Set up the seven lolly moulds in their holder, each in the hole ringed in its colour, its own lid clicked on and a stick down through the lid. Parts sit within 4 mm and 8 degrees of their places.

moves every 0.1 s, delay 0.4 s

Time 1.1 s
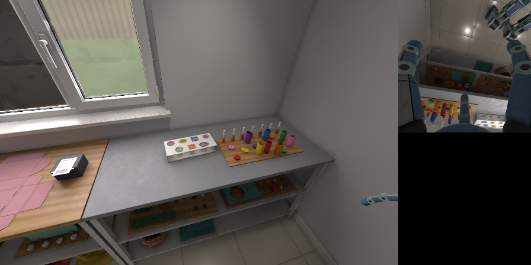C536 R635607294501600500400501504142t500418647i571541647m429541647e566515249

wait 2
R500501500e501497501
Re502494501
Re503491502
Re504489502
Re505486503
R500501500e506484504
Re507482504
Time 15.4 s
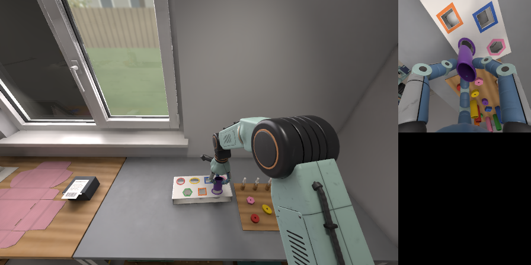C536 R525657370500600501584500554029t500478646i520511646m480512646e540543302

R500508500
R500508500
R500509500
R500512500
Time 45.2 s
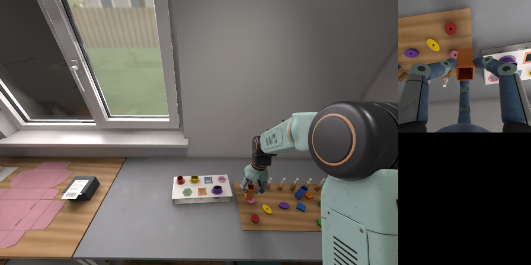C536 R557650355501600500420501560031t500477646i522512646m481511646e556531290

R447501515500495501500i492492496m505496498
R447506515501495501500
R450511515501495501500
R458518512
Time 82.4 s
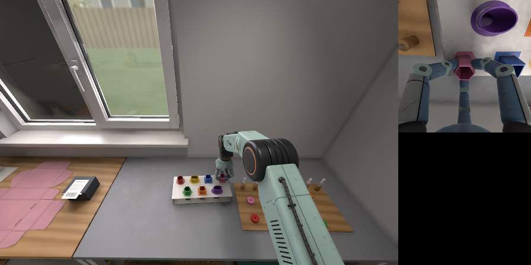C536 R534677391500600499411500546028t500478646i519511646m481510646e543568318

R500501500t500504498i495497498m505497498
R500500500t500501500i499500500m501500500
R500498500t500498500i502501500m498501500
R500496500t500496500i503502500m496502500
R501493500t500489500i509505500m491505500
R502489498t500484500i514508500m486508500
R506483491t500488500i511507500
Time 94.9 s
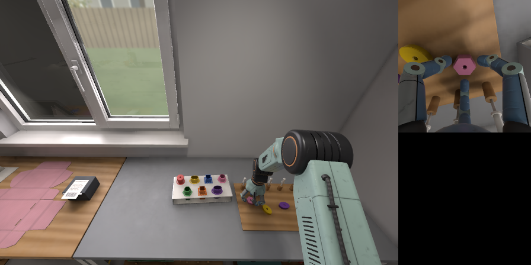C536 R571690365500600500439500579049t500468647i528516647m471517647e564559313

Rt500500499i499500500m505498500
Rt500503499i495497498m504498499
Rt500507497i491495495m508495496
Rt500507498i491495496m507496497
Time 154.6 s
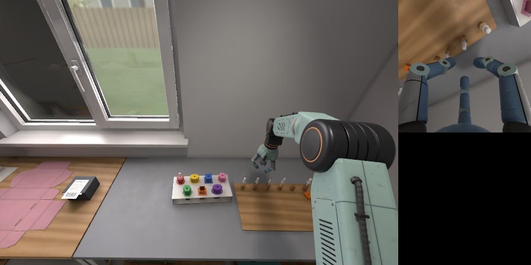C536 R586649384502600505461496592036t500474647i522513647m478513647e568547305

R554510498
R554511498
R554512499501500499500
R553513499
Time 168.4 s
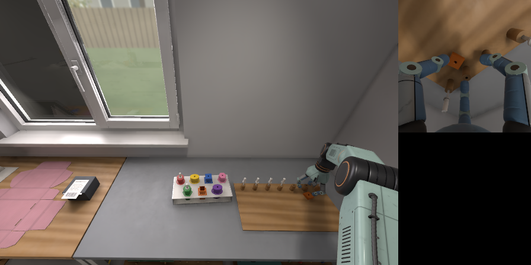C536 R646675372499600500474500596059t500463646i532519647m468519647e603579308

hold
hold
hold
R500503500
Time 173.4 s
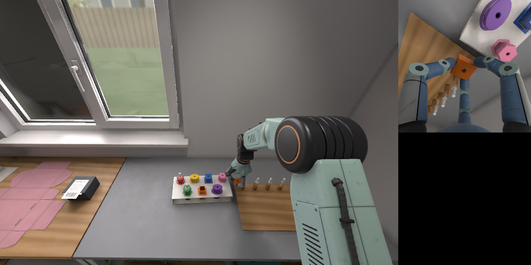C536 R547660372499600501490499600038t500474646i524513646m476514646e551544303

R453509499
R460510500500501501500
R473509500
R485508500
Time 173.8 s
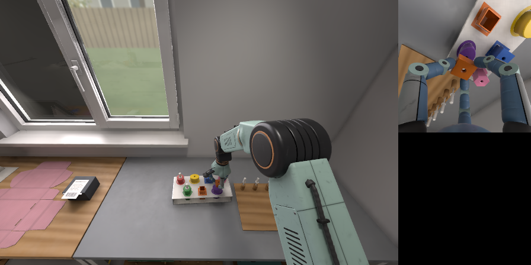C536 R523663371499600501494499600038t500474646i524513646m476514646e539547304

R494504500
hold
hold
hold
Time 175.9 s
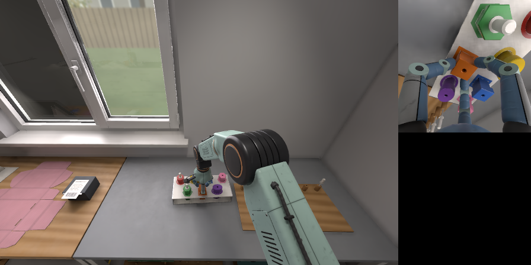C536 R505673371499600501496499600037t500475645i523514646m476514646e529556308

R499507501m527492487
R500507501
hold
hold
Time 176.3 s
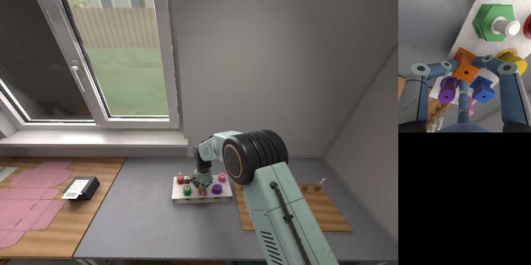C536 R504674371499600501496499600031t500479644i523510645m477510645e528556309

R500504502t500506498i486496495m514495495
R500502502t500501500i499500500m501500500
R500500502t500498500i502501500m498501500
R500497501t500497500i503502500m497502500
R499493501
R500487501
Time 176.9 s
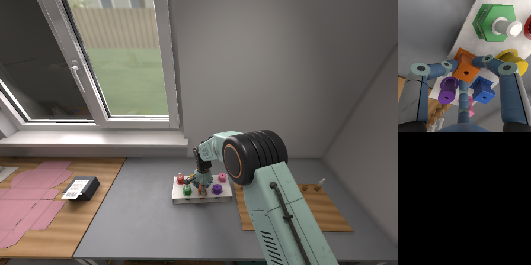C536 R504675371499600501496499600032t500479644i523510645m477510645e528556309

R503478501500499500500
R507470501500498500500t500498500i500501500m500501500
R517467504500496500500t500496501i501502501m499502501
R528470506500494500500t500495502i501503501m499503501
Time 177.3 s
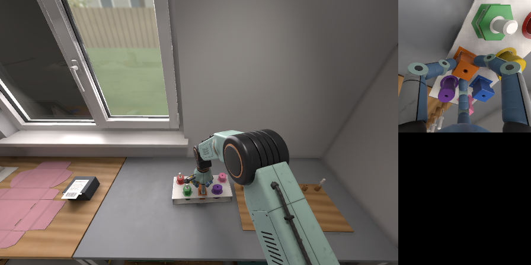C536 R504673371499600501496499600039t500475644i526512645m474512645e529555308

R539478509500493500500t500495502i501503501m499503501
R546486510499492499500
R549494511499492499500
R550500511500492499500
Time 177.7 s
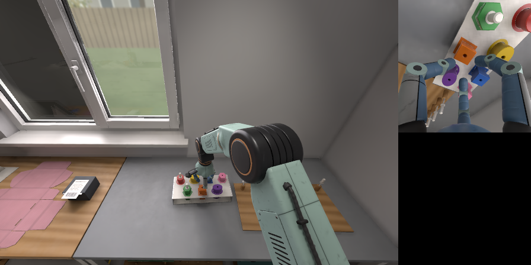C536 R508661372499600501493499600041t500473644i526513645m473513645e532549304

R551505511500491500500t500499500
R550508511500491500500
R548512511500492499500
R547514510500493499500
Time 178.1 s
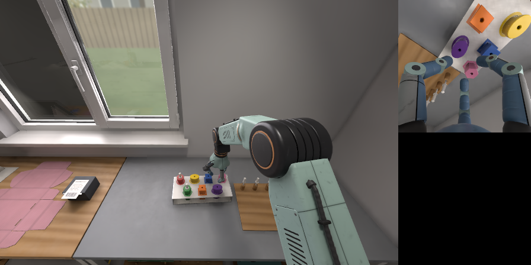C536 R527654376499600501481499598047t500469646i527515646m473515646e541546304

R541517508500494499500
R533517507500495500500
R521515505
R511511502
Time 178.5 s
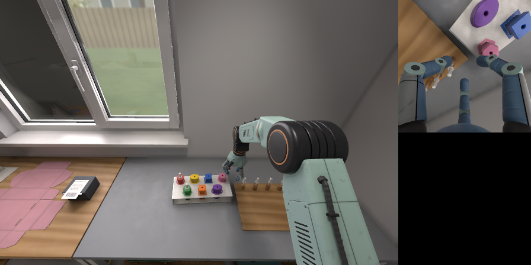C536 R546657380499600500470499595047t500468646i527515646m473515646e551549307

R504505501
R500502500
hold
hold
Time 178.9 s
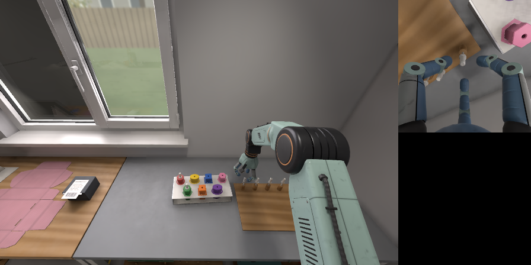C536 R563665384499600499462500592048t500468646i527515646m473515646e558555311

R500504499t500504500i496498500m504498500
R500508498
R500513498t500504500
R500514499t500504500i496498500m504498500
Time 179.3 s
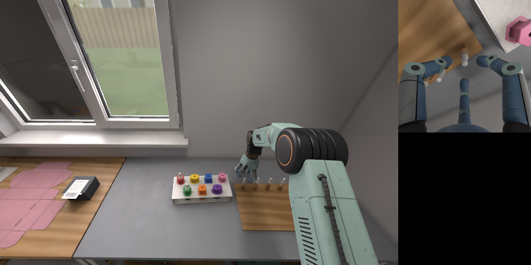C536 R564666384499600500462500592048t500468646i527515646m473515646e559556312

R500512500t500504500
R500508500t500504500i496498500m503498500
Rt500504500i496498500m504498500
Rt500504500i496498500
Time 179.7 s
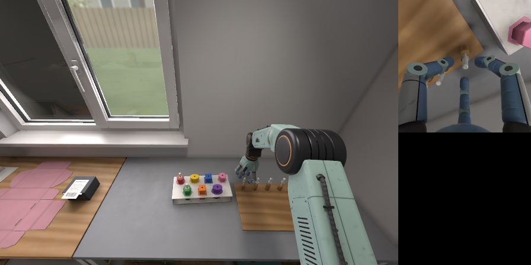C536 R564669384500600500462500592040t500472646i524514646m476514646e559557313

R500500500t500504500i496498500m504498500
Rt500504500i496498500m504498500
Rt500504500i496498500
Rt500504500i496498500m504498500
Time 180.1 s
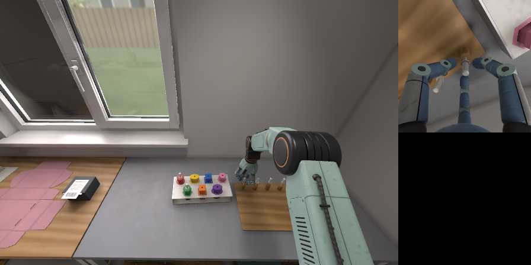C536 R564673384500600500462500592030t500477646i520512646m480512646e559559314

Rt500504500i496497500m504498500
Rt500504500i496497500m504498500
Rt500504500i496497500m504498500
Rt500504500i496498500m504498500
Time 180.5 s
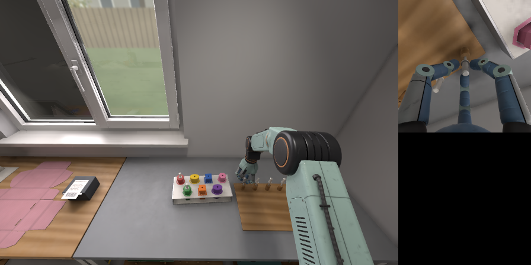C536 R564673384500600500462500592020t500482646i515509646m484509646e559559314

Rt500501500i499500500m500499500
Rt500503498i495497497m504497497
R500499500t500506497i491495495m508495495
R500495500t500508496i490494494m510494494
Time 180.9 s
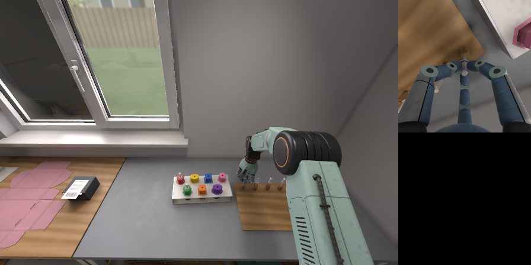C536 R564673384500600500462500592011t500487646i511506647m488507647e559559314

R500488500
R500477500
R499468500
R493465500
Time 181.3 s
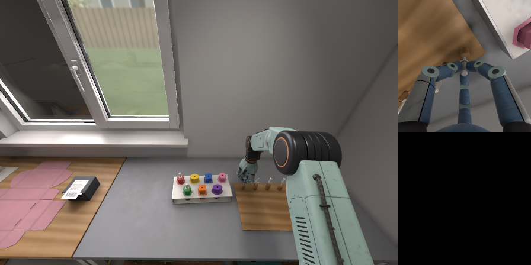C536 R564673384500600500462500592008t500488646i510505646m489506646e559559314

R486468501
R473472502
R460474503
R451478504
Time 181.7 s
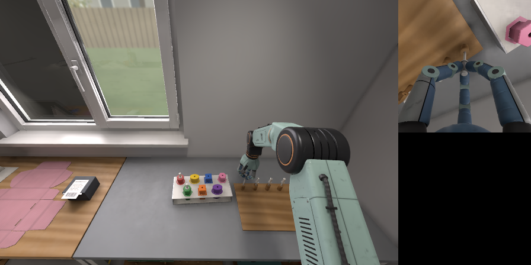C536 R564664384500600500462500592007t500488646i509505646m489506646e559554311

R449483504
R448488504499500501500
R447491504
R447494504
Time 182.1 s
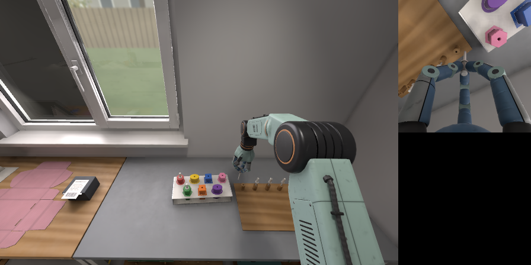C536 R553651384500600500462500592007t500488646i509505646m489506646e553548307

R447496504500500501500
R447498504
R448500504
R453504504500500501500
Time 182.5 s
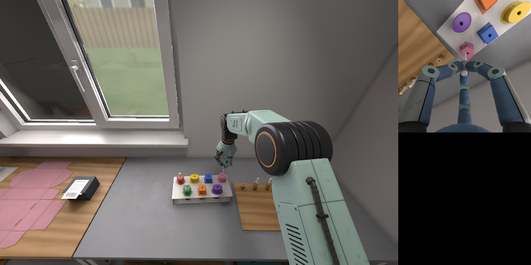C536 R530645386499600499462500592007t500488646i509505646m489506646e543549307

R461507503
R474508502
R487507501
R495505501
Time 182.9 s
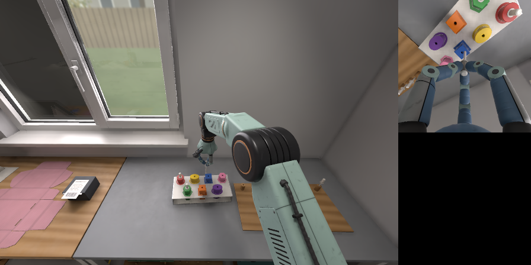C536 R507643387499600499462500593007t500488646i509505646m489506646e532555309

hold
R500500500
hold
hold
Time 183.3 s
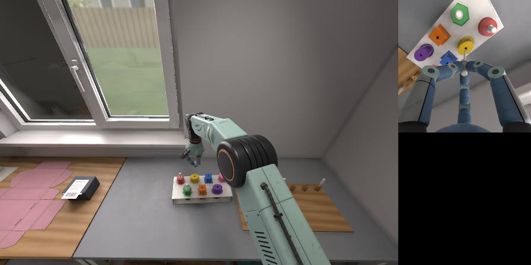C536 R495646388498600499462500593007t500488646i509505646m489506646e526562311

R499502500498500499500
R499504500
R499506500498500499500
R500506500
R500508500
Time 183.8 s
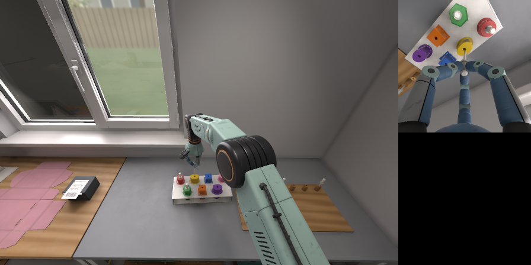C536 R494647388498600499462500593007t500488646i509505646m489506646e526562311

R500511500
R500515500
R500518500
R500521500
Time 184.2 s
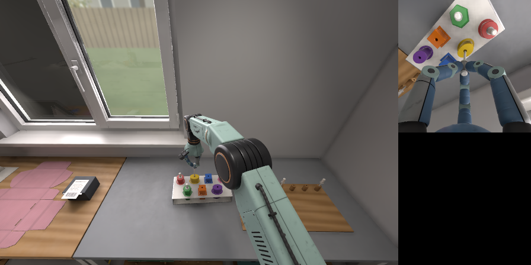C536 R494649388499600496462503593007t500488646i509505646m489506646e525565312

R500523500
R500522500
R500519500
R500515499
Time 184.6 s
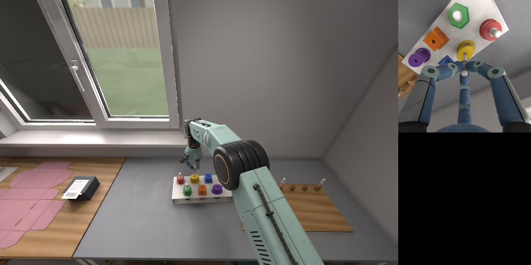C536 R494655388499600496462503592007t500488646i509505646m489506646e524568313

R500509500
R500504500
hold
hold
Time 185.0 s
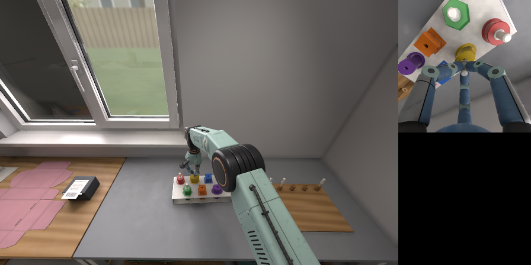C536 R494665388499600496462503592007t500488646i509505646m489506646e524572315

Rt500504498i496497497m504498498
Rt500499500i499500500m501500500
R500500500t500498500i502501500m498501500
Rt500496500i503502500m496502500
Rt500490500i510506500m490505500
Rt500489500i512507500m490506500
Ri509505500m493504500
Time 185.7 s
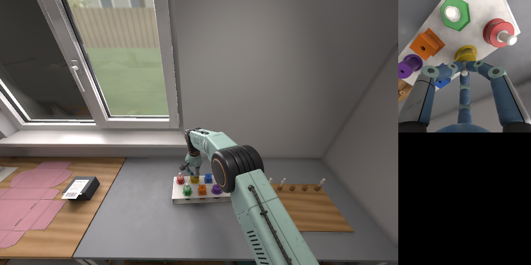C536 R494667388499600497462503592009t500488646i510505646m489507646e524573315

hold
hold
Rm500500501
R500499500
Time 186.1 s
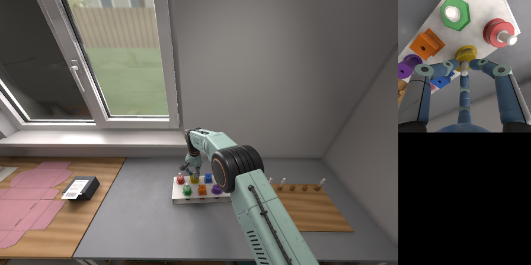C536 R494667388499600496462503592027t500478646i518510646m481511646e524573315

R500498500
R500494500
R501491500
R505485500
R511478500
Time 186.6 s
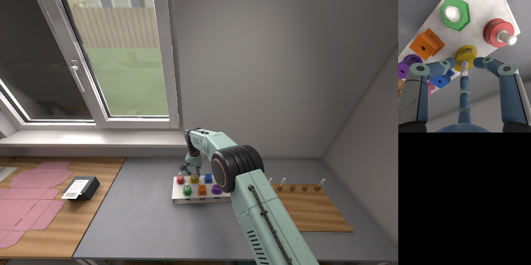C536 R494667388499600496462503592035t500475646i522513646m478513647e524573315

R522474499
R535475498501500500500
R544481497
R548488496
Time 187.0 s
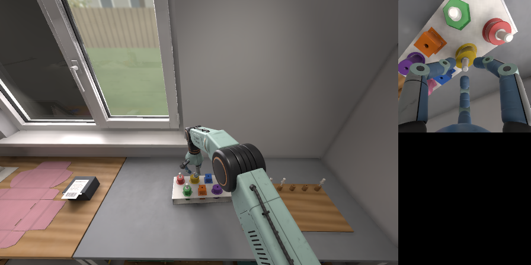C536 R495663388499600497462503592035t500475646i522513646m478513647e524570314

R550494497
R551498497
R551501497501500499500
R551502497
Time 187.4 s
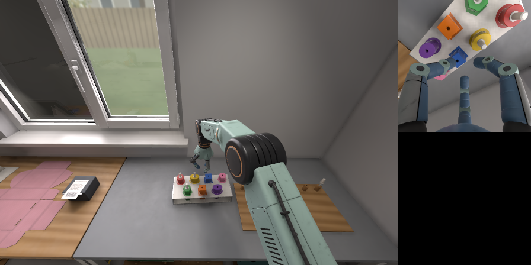C536 R509653388499600498462502592035t500475646i522513646m478513647e532559311

R551504496
R549507497500500500500
R549509497
R550510497
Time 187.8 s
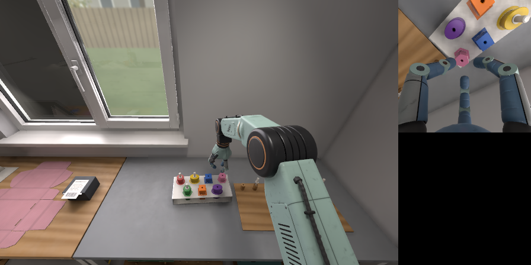C536 R531651386499600498462501592035t500475646i522513646m478513647e543553309

R550511497501500499500
R549513497
R545514497
R538515498
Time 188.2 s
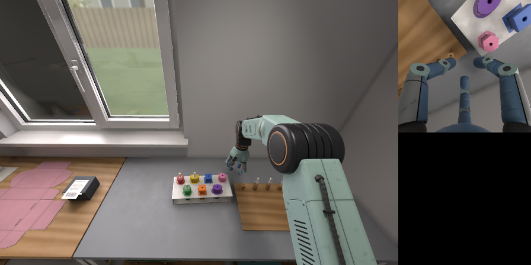C536 R553654385499600499462501592035t500475646i522513646m478513647e553551309

R528514498
R516512499
R507508499
hold
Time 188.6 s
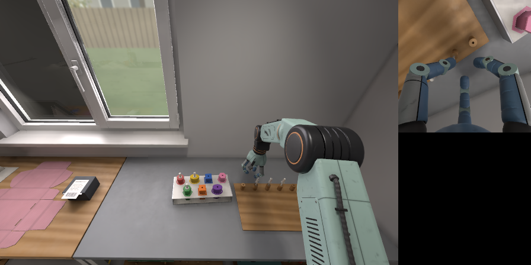C536 R574660384500600500462500592035t500475646i522513646m478513647e563553310

R500500500501500500500
hold
hold
R500505501t500504501i496498501m505497500
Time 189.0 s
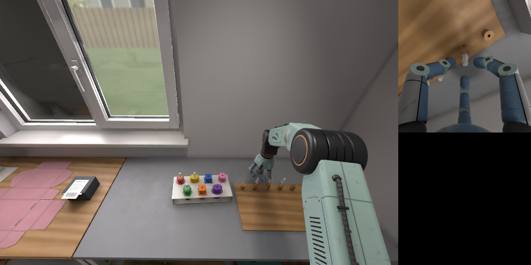C536 R582665383500600499462501592035t500475646i522513646m478513647e568557311

R500510501
R500515501t500505500i496498500m505497500
R500516500t500506500i495497500m505497500
R500515500t500506500i495497500m505497500
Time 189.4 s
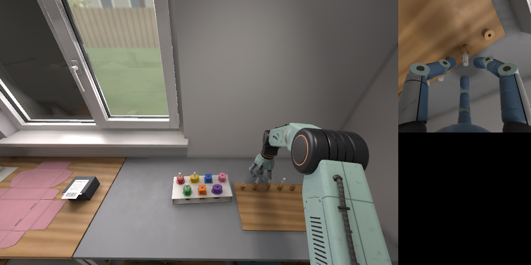C536 R582665383500600500462500592035t500475646i522513646m478513647e568556311

R500509500t500505500i495497500m505497500
R500504500t500506500i495497500m505497500
Rt500506500i495497500m505497500
Rt500506500i495497500m505497500
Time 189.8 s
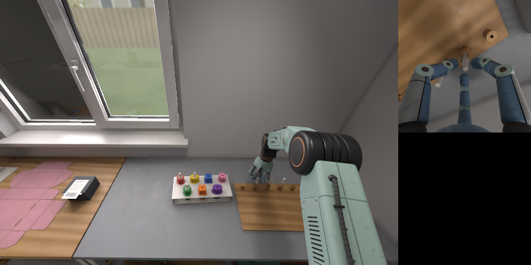C536 R582671383500600500462500592023t500481647i518510647m484509647e568560313

Rt500502499i497498498m503498498
Rt500505497i493496495m507496495
Rt500508495i489494493m511494493
Rt500509495i489494493m511494493
